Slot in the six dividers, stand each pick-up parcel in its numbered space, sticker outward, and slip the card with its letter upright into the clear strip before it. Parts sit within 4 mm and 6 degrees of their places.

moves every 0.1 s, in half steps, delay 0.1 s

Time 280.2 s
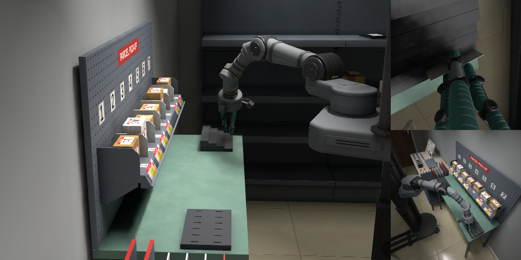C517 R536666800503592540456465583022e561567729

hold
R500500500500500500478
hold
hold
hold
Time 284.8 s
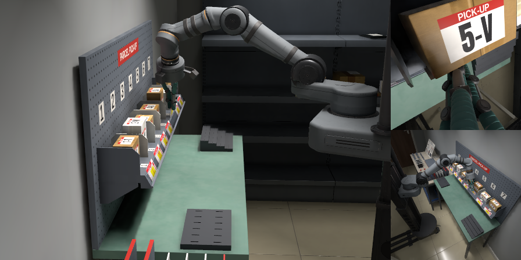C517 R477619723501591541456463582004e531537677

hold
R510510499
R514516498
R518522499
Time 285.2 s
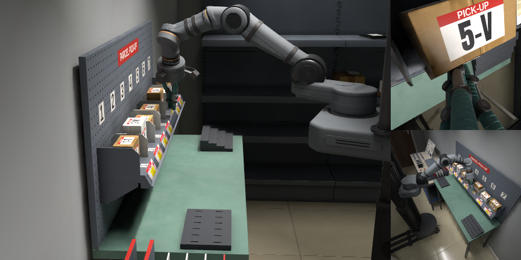C517 R477619723500591541457463582004e532536677

R520528498
R518530499
R513526501
hold
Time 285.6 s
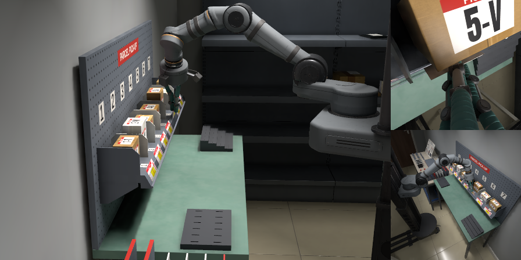C517 R479623722501591541456463582004e532536677

R508502500
hold
hold
hold
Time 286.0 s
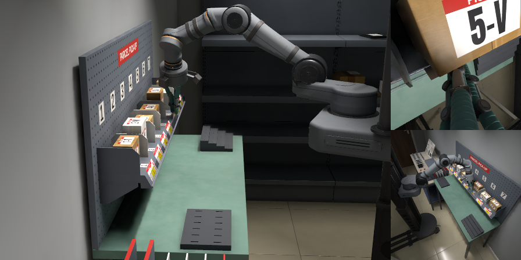C517 R479623723501591541456464582004e532536677

R506502500499500498513
R506500500499500496500
R504500501499500496526
R499504502501500504500
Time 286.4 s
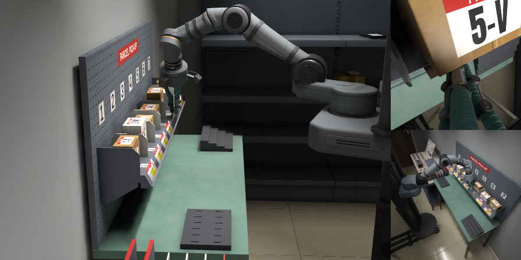C517 R480623722502591540456464582016e532537677

R498506501502500514518
R500504500501500518500
R500500500501500518505
R498500501501500518500
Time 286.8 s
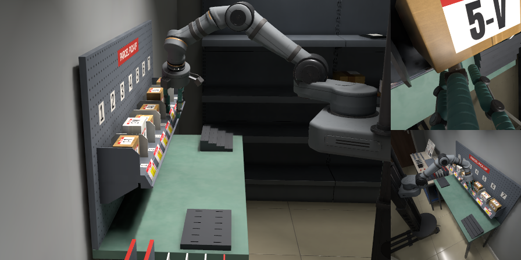C517 R480624723493591542460459582039e537533678

R498498499501500518500
R500488500499500519500
R501482498499500517500
R505488496
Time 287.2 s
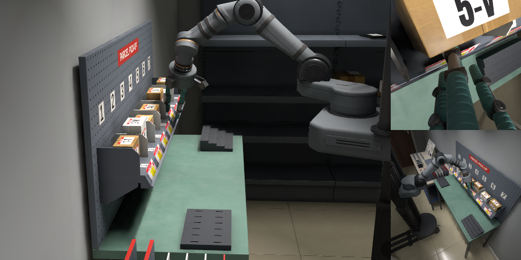C517 R479622723480588543466453582042e544528679

R505500496501500502500
R504508499
R506510500
R508512500
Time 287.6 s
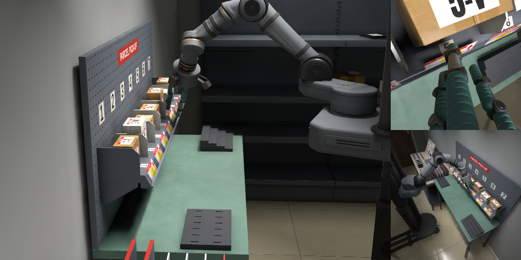C517 R480622722478588543467452581042e545527679

R508512500
R506510500
R504508501
R504508499
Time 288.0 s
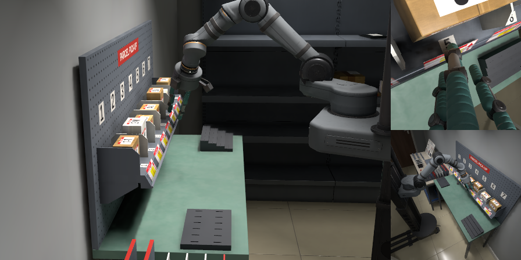C517 R482625722478588543467452581042e545528679

hold
R502504499
R502504499
hold
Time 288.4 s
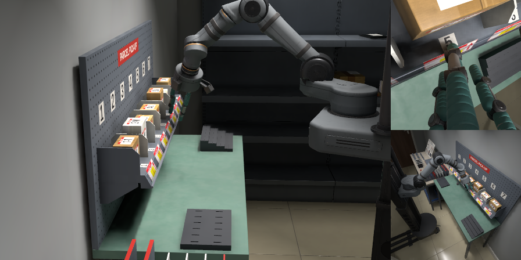C517 R482625722478588543467452581042e546528679

hold
R519478493500500500540
R541454484500500500540
R570442468500500500540
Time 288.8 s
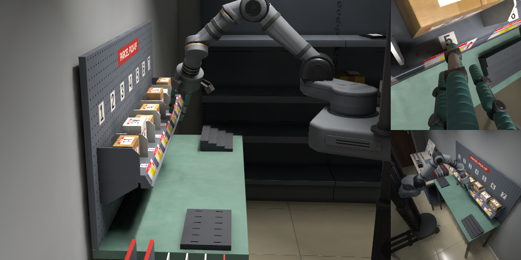C517 R485622721477587543467452581044e551523678

R593444453499500498540
R594452450499500498535
R581462456
R558474471
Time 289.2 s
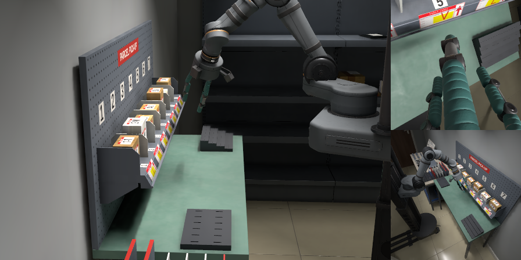C517 R504611712477587543467451581077e570512673

R534486482
R514496492
hold
R500500500
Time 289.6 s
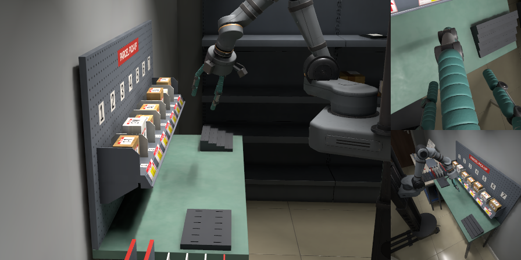C517 R510608708477587543467452581090e574510672

hold
hold
hold
R473512531499500504500e483516520
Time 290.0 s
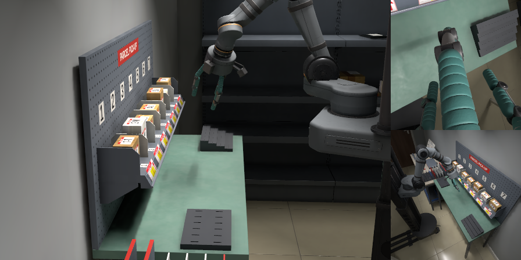C517 R510608708478588543467452581090e574510672

R447524563500500508500
R437530578500500508500
R437528576501500510500
R437526572501500512500
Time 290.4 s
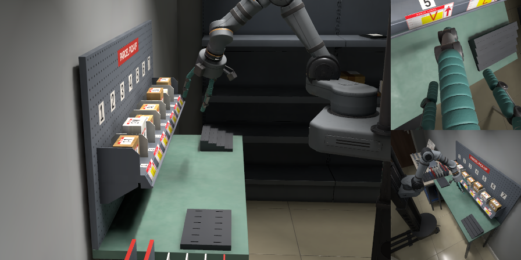C517 R498614723473586543470450582090e564517680

R442524567501500510500
R448518550
R455512532501498504500
R470506519
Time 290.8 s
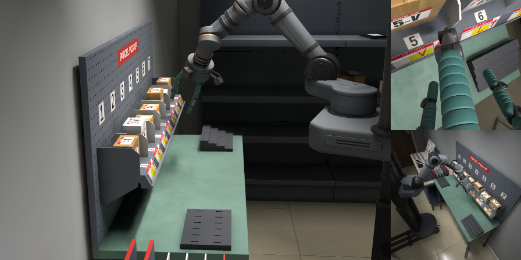C517 R487618734470585542472450582090e555524686

R484502515
R494500514
R497500511
hold
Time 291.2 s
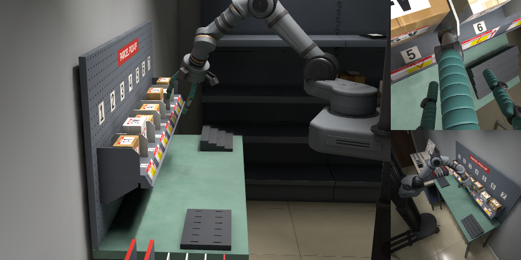C517 R484619737469585543472449581090e554525687

R502500499
R509498493
R513496488
R517496487
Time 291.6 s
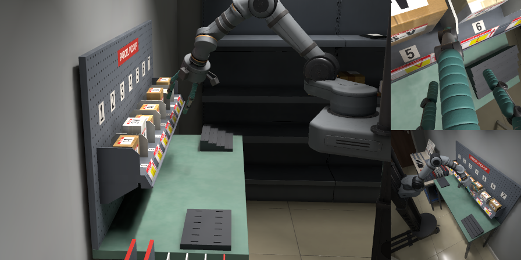C517 R486618735469585543472449581090e555524687

R515496487
R510498493
hold
hold
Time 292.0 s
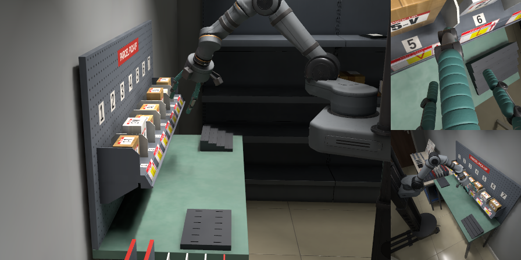C517 R488618734469585543472449581090e557523686

hold
R485504506
R472506512
R479506512
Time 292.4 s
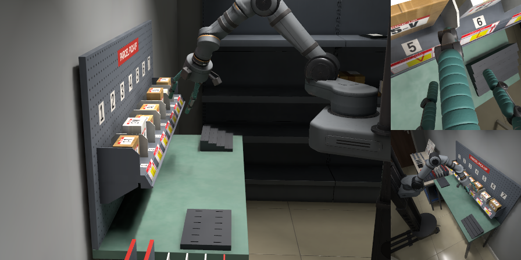C517 R485618735469585543472449581090e554524686

R491502513
R503498510
R504498507
hold
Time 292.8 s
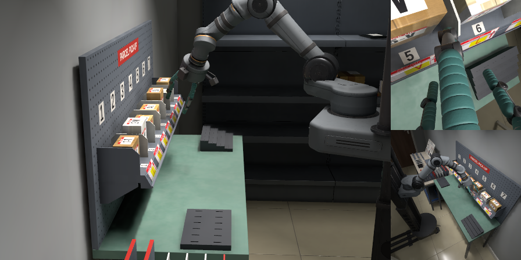C517 R485618737469585543472449581090e554525687

hold
hold
hold
hold
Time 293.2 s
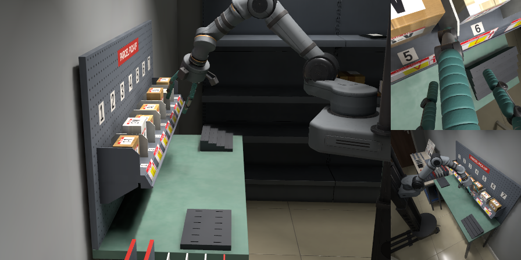C517 R485619737469585543472449581090e554525688

hold
hold
hold
hold
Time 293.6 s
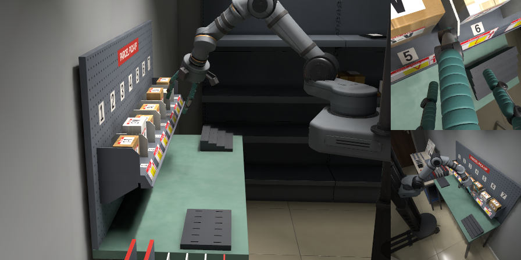C517 R485619737469585543472449581090e554525688

hold
R514496490
R529490477
R551480467
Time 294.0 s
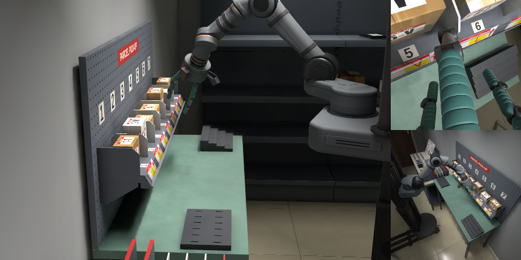C517 R487618735469585543472449581090e557523686

R569470459499502498500
R584458453499502496500
R589450447
R583452449
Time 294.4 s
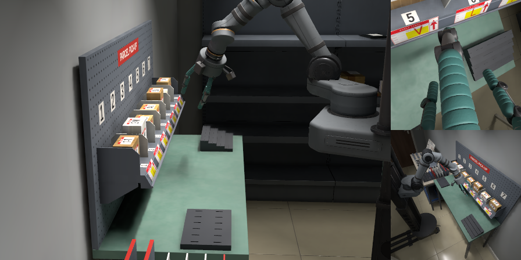C517 R504609725469585543472448581090e573513680

R573462456500500500500
R549476469
R529486483
R513496494
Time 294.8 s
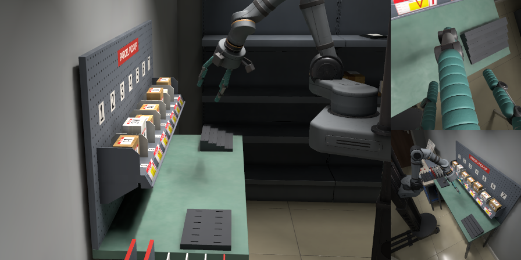C517 R516602718469584544472448581090e586508676

hold
hold
hold
hold
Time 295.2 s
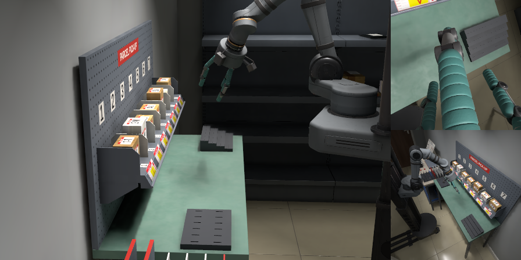C517 R516602718469585543472448581090e587507676

hold
hold
hold
hold
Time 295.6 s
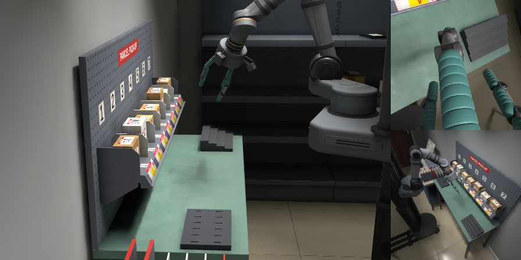C517 R516602718469585543472448581090e587507676

hold
hold
hold
hold
